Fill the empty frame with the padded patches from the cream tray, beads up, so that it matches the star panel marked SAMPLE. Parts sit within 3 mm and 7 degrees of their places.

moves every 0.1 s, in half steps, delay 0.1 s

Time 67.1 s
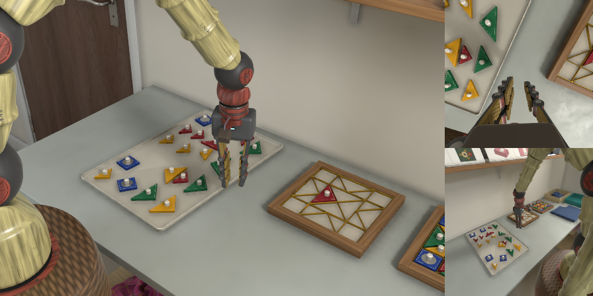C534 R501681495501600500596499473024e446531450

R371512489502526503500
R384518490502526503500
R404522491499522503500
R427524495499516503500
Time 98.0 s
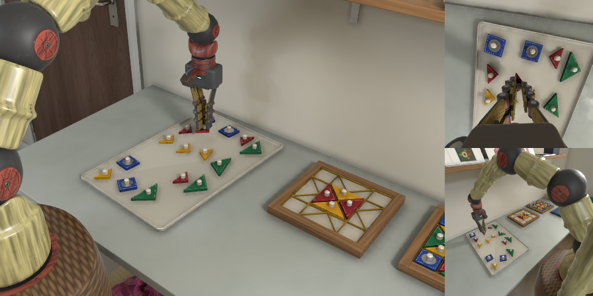C534 R492685564500600500586500449011e449554486

R588478397500522500500
R595482397500524500500
R600484401500524500500
R606488407497524499500
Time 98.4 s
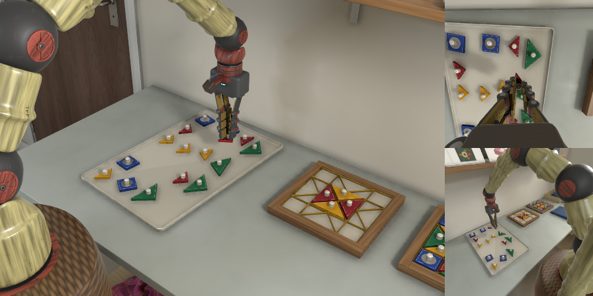C534 R510681544500600501577501436011e457549475

R610492409497524499500
R614494416499524498500
R617496419499524498500
R618498425499522498500
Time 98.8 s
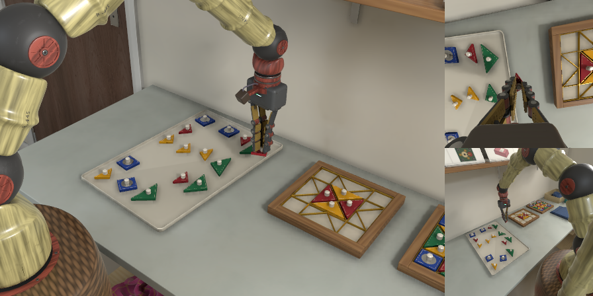C534 R533680526499600500565501424011e468552467

R620500428499522498500
R625502435499524498500
R627504438499524498500
R624508445501524497500
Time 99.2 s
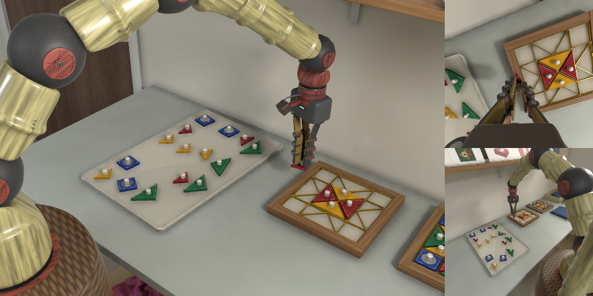C534 R558681512499600500552500415011e482561461

R617510452501524497500
R602512462501520497500
R587512472499516498500
R560512482499512498500
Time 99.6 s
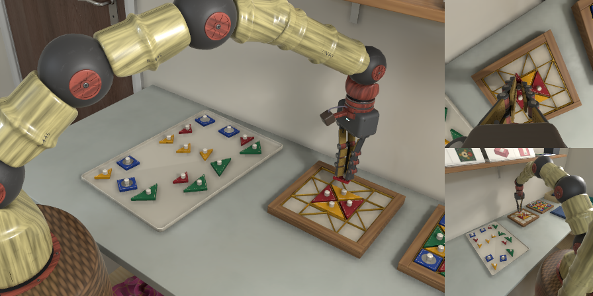C534 R581684503499600500539501408011e495576458

R537508490501508497500
R514502496
hold
hold
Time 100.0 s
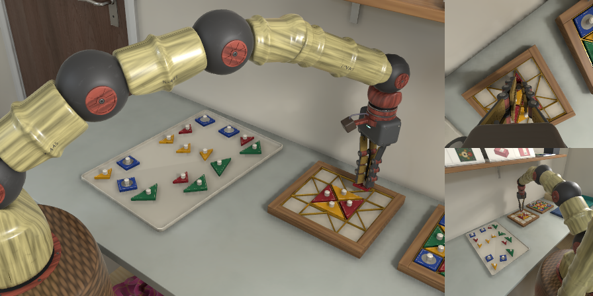C534 R589686501499600500534501406011e498581457

R496496501499500498500
R497498499
Re512516507
hold
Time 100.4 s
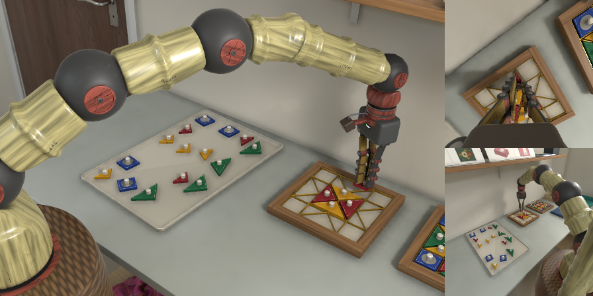C534 R589686501500600500534500406011e498581458

R497496499
hold
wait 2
R496494501
hold
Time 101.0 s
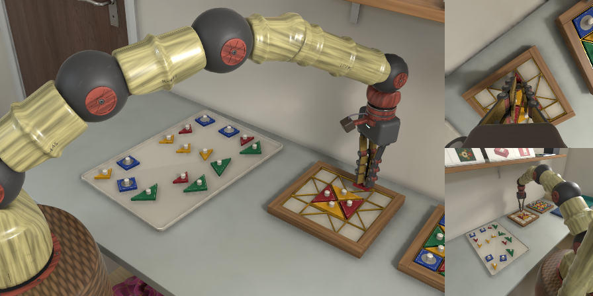C534 R589686501500600500534500406011e498581458

hold
R494496499
hold
R497496499
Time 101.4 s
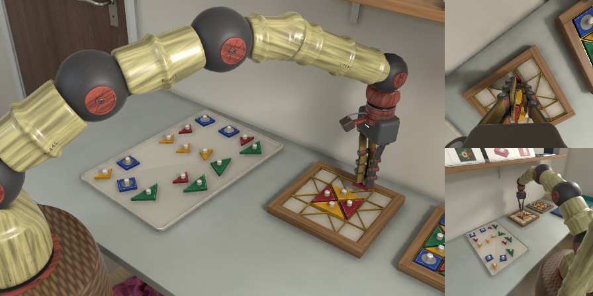C534 R588686501500600500534500406011e497580458

R497504499
R496518498500502500500
R493526497
R496524498
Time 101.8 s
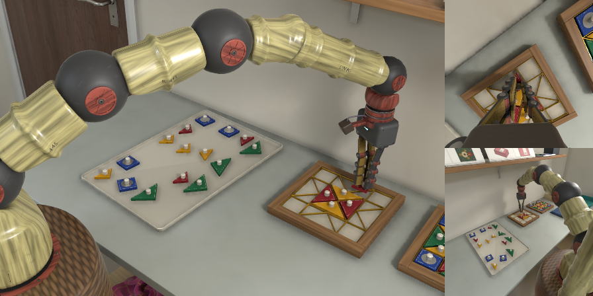C534 R588689501500600500533500406011e498582458

R497514499
R497510499
R497504499
hold
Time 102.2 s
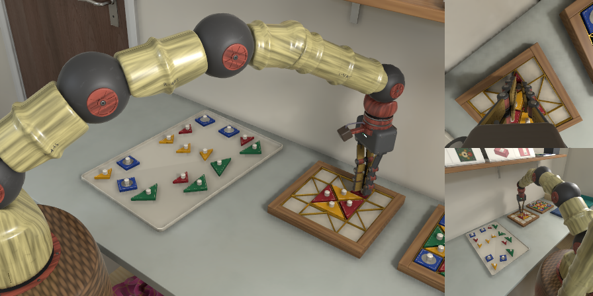C534 R588692501500600500533500406011e498584458

hold
hold
hold
R496498498
hold
hold
R497500499500500500513
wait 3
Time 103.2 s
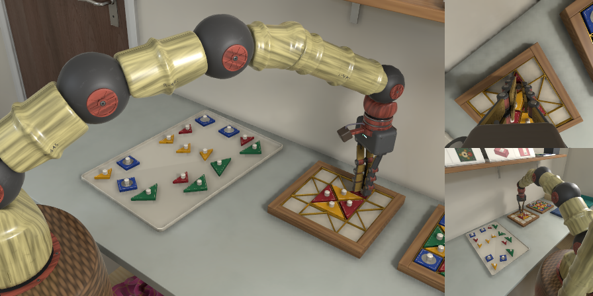C534 R588693501500600500533500406016e499584458

hold
hold
R496486498
R496468498
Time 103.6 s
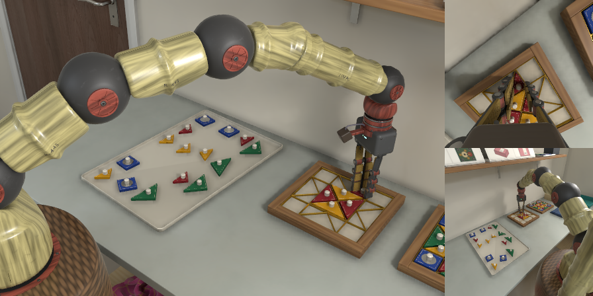C534 R588692501500600500533500406024e498583458

R488456510
R472456530500498500500
R450466554500496500500
R434474572500492500500
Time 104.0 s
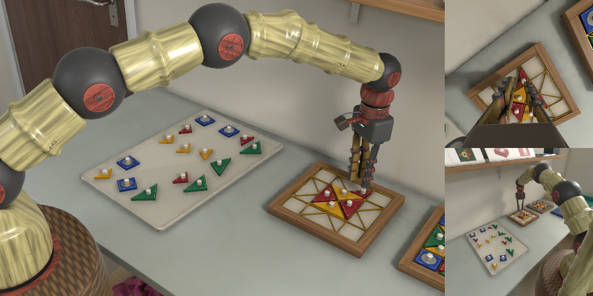C534 R583685507500600500535500406024e495577460

R420478586500490500500
R410482592500488500500
R405484596500488500500
R402490595501486502500
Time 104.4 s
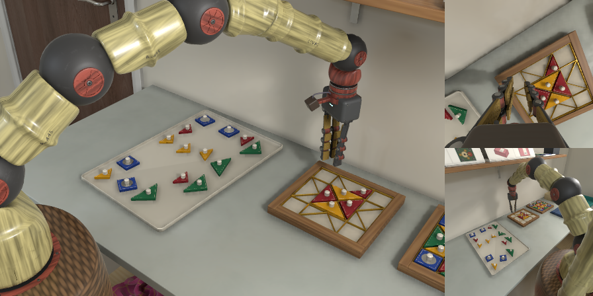C534 R566682525501600500542499409024e485570469

R401492593501486502500
R400496592501486502500
R398500588501488502500
R397504587501488502500
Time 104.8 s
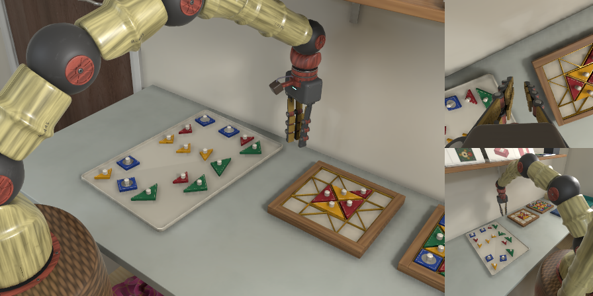C534 R546682544500600500550500414024e475567479

R400506585500486500500
R403512578500486500500
R411516568501488502500
R424520555501488502500
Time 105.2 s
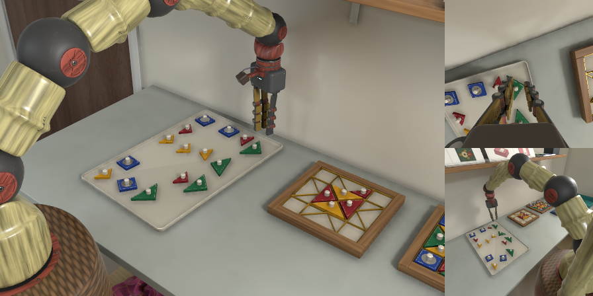C534 R526685561501600499558499418024e465567488

R443522540
R460526526503494501500
R478528514
R491528504
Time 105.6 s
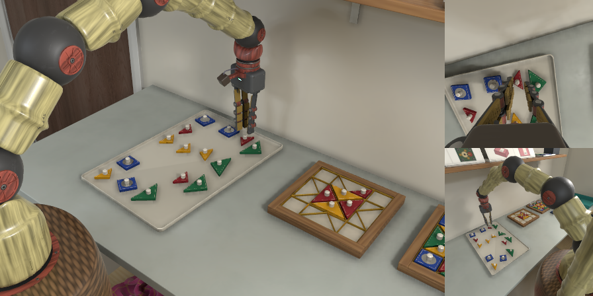C534 R517691568500600500562499421024e462570492

R497524499
R499520498
R498512497
R498504497
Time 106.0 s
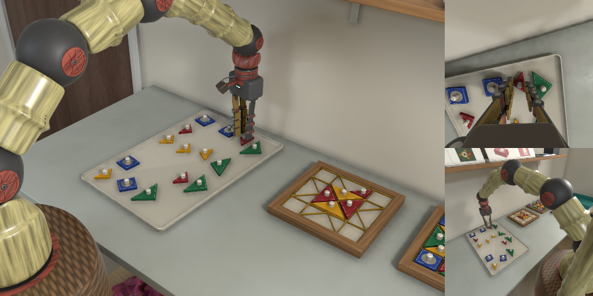C534 R516696568500600500562500421024e462572493

R499498496500500500500
R501496497
hold
R499496498500500500484
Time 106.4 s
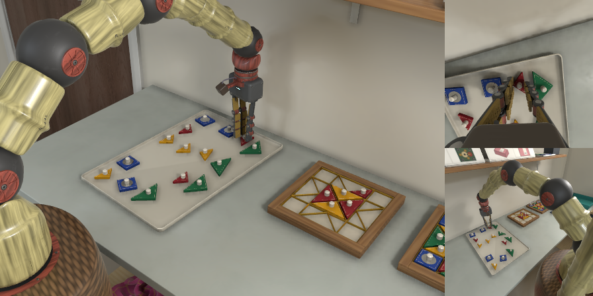C534 R517696568500600500562500421024e462573493

hold
hold
hold
hold
hold
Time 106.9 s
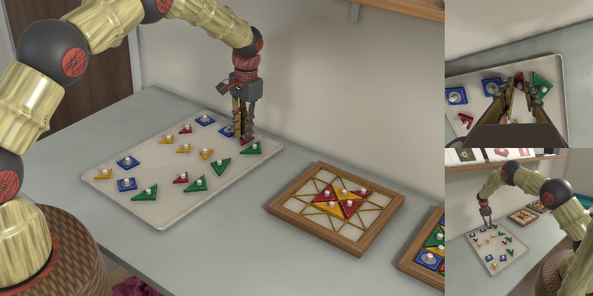C534 R516696568500600500562500421016e462573493

hold
hold
R501492497
R501476497
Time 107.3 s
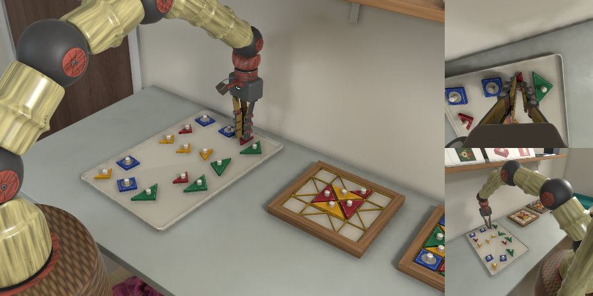C534 R516696568500600500562500421010e462573493

R502458496
R519450485500496500500
R538454470500490500500
R566460455500482500500
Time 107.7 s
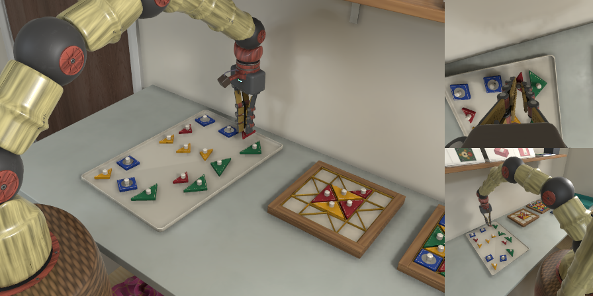C534 R520688566500600500564500423010e463568490

R581468442500474500500
R593476427500466500500
R597482418500462500500
R599486411500460500500
